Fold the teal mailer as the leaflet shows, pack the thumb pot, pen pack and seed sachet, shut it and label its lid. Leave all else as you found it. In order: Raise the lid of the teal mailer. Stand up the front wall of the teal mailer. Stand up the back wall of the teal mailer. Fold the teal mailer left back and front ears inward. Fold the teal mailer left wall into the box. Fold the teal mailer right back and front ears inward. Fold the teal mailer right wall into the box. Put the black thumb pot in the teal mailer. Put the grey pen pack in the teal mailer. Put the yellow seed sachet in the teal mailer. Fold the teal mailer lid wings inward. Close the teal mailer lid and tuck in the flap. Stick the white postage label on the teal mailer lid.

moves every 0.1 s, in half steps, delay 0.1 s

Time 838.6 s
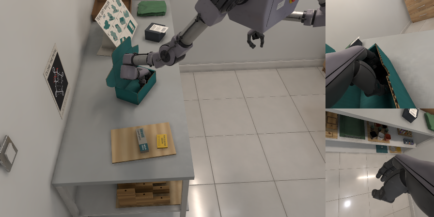C546 R632725591534591475427543553031t515524624i523570625m505569625r489540566l473538559e695654541 L472767563508598517456519412052t514487625i523420626m505421625r488458557l472461552e509674503

Lr500501505l500502505
Lr500501505l500501504
Ll500500503
Lr500501503
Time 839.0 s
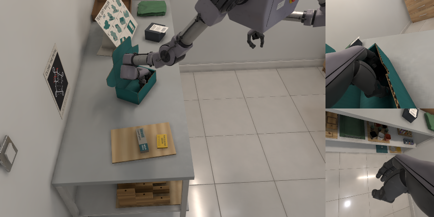C546 R632725591534591475427543553031t515524624i523570625m505569625r489540566l473538559e695654541 L472767563508598517456519412060t515491625i524416626m505416625r489459564l473463558e509674503

hold
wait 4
L500492500
L500478500
L500462500
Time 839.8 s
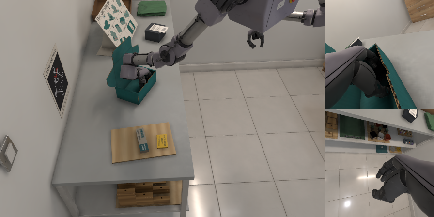C546 R632725591534591475427543553031t515524624i523570625m505569625r489540566l473538559e695654541 L472767563508598517456519412060t515491625i524416626m505416625r489460566l473462559e510675502

L500448500
L501434498
L503424497
L501420490
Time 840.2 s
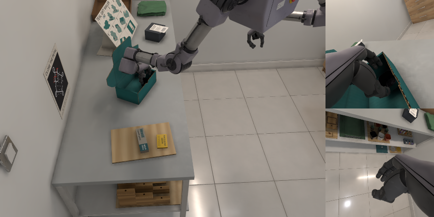C546 R632725591534590475427543553031t515524624i523570625m505569625r489540566l473538559e696654541 L473755563508598517456519412060t515491625i524416626m505416625r489460566l473462559e516680494

L500420479
L501444480
L501476490
hold
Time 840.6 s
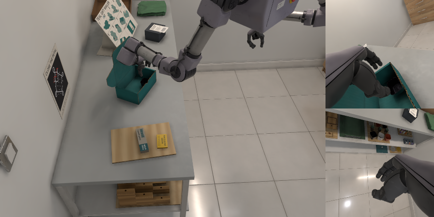C546 R632725591534590475427543553031t515524624i523570625m505569625r489540566l473538559e696653541 L473740559508598517456519412060t515491625i524416626m505416625r489460566l473462559e519682484

hold
hold
hold
hold
L497500500
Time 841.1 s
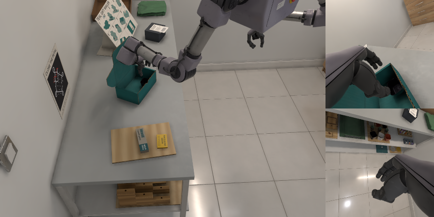C546 R632725591534591475427543553031t515524624i523570625m505569625r489540566l473538559e695654541 L473739559508598517456519412060t515491625i524416626m505416625r489460566l473462559e519682484

hold
hold
hold
L498500462498476499500
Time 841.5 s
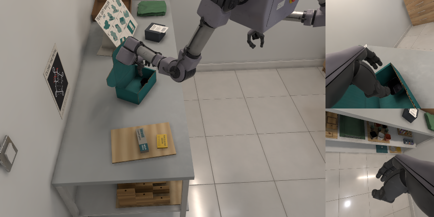C546 R632725591534591475427543553031t515524624i523570625m505569625r489540566l473538559e695654541 L473739559508598517456519412060t515491625i524416626m505416625r489460566l473462559e519682484

L498498425498450499500t500495500i500502500m500502500
L503500406498442499500t500499500i500501500m500501500
L502498413498442499500t500497500m500502500
L501498412498442499500t500501500m500499500
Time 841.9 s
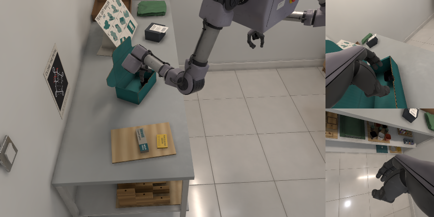C546 R632725591534590475427543553031t515524624i523570625m505569625r489540566l473538559e696653541 L472739544503598518489518402057t515489625i524417626m505417625r489460566l473462559e526683466

L501500409498442499500
L499500411498442499500m500499500
L500498413500442500500
L500498413499440502500
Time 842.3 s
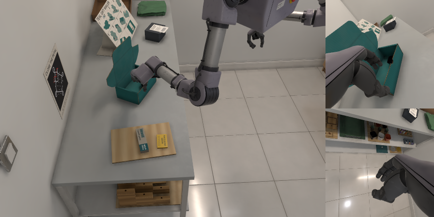C546 R632725591534590475427543553031t515524624i523570625m505569625r489540566l473538559e696653542 L472739525497599516532516406058t515489625i524417626m505416625r489460566l473462559e536677443

L501500412497440500500
L500500413498442499500
L500498413497442500500
L500500413497442500500
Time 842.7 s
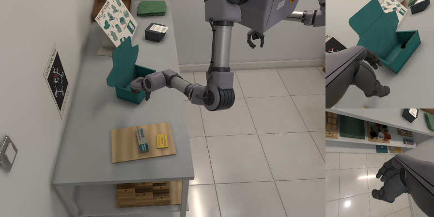C546 R632725591534591475427543553031t515524624i523570625m505569625r489540566l473538559e696653541 L472738506492599513569515429058t515489625i524417626m505416625r489460566l473462559e547670430

L500500416499442502500
L498500412497442500500
L500500413497442500500
L497500414497442500500
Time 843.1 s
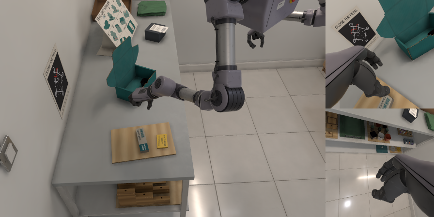C546 R632725591534590475427543553031t515524624i523570625m505569625r489540566l473538559e696653541 L472738487489599507593513464058t515489625i524417626m505416625r489460566l473462559e552663421

L498500412497442500500
L498500412496442499500
L497506417496442499500
L496538442497460500500
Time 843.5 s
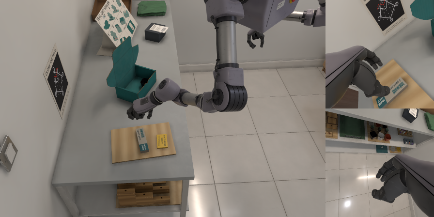C546 R632725591534590475427543553031t515524624i523570625m505569625r489540566l473538559e696653541 L472738468488599500599512506058t515489625i524417626m505416625r489460566l473462559e552657416

L500568466497478500500
L503552487497490500500
L500516497
hold
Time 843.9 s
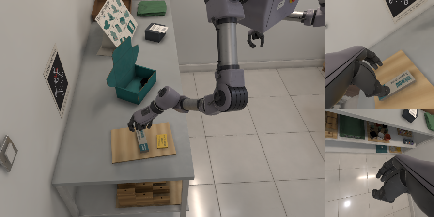C546 R632725591535591475427543553031t515524624i523570625m505569625r489540566l473538559e695654541 L472747462488599498597512522058t515489625i524417626m505416625r489460566l473462559e555662421

hold
L500532497
L498562496
L501574498
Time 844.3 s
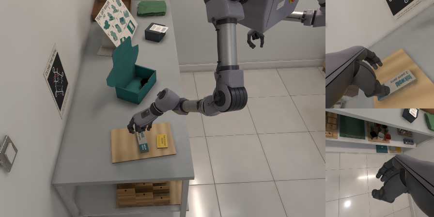C546 R632725591534591475427543553031t515524624i523570625m505569625r489540566l473538559e695654541 L472752461488599497597512521058t515489625i524417626m505416625r489460566l473462559e555664422

L501570498
L500558500
L500542500
L500524500
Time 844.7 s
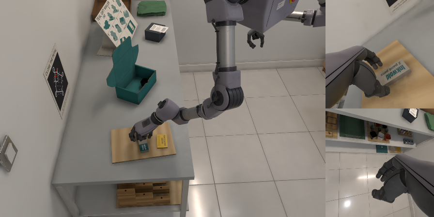C546 R632725591535591475427543553031t515524624i523570625m505569625r489540566l473538559e695654541 L472766461488599497597512521058t515489625i524417626m505416625r489460566l473462559e555671431

L500514500
hold
hold
hold
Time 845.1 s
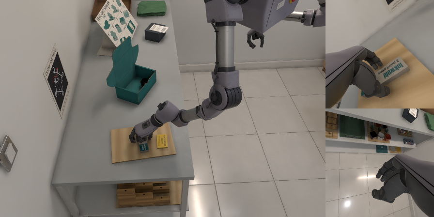C546 R632725591534591475427543553031t515524624i523570625m505569625r489540566l473538559e695654541 L472768461488599497597512521058t515490624i524417626m505416625r489460566l473462559e555673434

Lt500497500i500503500m500503500
Lt500495500i500504500m500505500
Li500504500m500505500
Li500505500m500505500
Lt501495500i500505500m500505500
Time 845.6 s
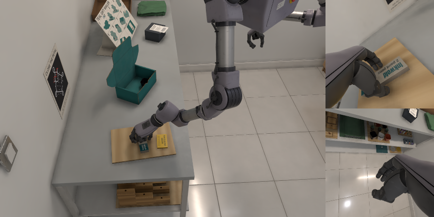C546 R632725591534591475427543553031t515524624i523570625m505569625r489540566l473538559e695654541 L472768461489599497597511521054t514489624i523420626m505421625r489460566l473462559e555673433

Li499506500m500505500
Li499506500m500505500
Lt500495500i499506500m500505500
Lt500494500i499506500m500505500
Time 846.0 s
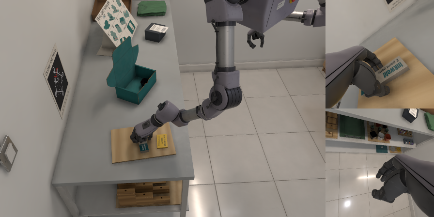C546 R632725591534591475427543553031t515524624i523570625m505569625r489540566l473538559e695654541 L472768461489599497597511521047t515488624i523427626m505427625r489460566l473462559e555673433

Li499507500m500505500
Lt500494500i499507500m500505500
Lt501494500i499507499m500505500
Lt501498500i500501499m500505500
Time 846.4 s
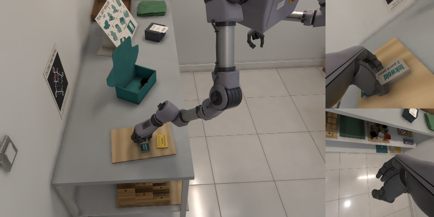C546 R632725591534591475427543553031t515524624i523570625m505569625r489540566l473538559e695654541 L472768461489599497597511521039t514487625i522434626m505433625r489460566l473462559e555673433

Lt501495500i500504499m500501500
Lt501491499i500505499m500502499r500500499l500500499
Lt501486498i499508498m500503498r500500497l500500497
Lt501485498m500504498
Lt501485498i499509498m500505498r500500497
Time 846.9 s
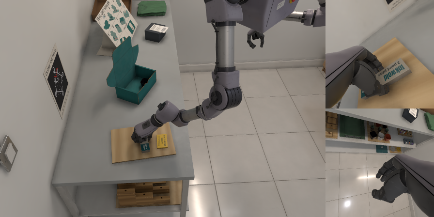C546 R632725591534591475427543553031t515524624i523570625m505569625r489540566l473538559e695654541 L472769461489599497597512521036t515486624i522436626m505435625r489460564l473462557e555673433

Lr500500497l500500498
Ll500500498
Lr500500497l500500498
Lr500499497l500499498
hold
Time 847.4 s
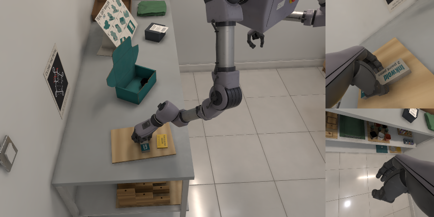C546 R632725591534591475427543553031t515524624i523570625m505569625r489540566l473538559e695654541 L472769461489599497597512521036t514486624i522436626m505435625r489460560l473462555e555673434

Lr500499498l500499498
hold
hold
L501494498r500499499l500499499
L501484498
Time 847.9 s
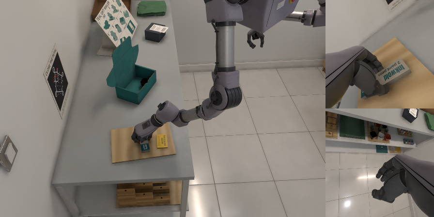C546 R632725591534591475427543553031t515524624i523570625m505569625r489540566l473538559e695654541 L472768461489599497597512521036t514486624i522436626m505435625r488459557l473461552e555673434

L498468499
L497452500
L498428499
L500408500
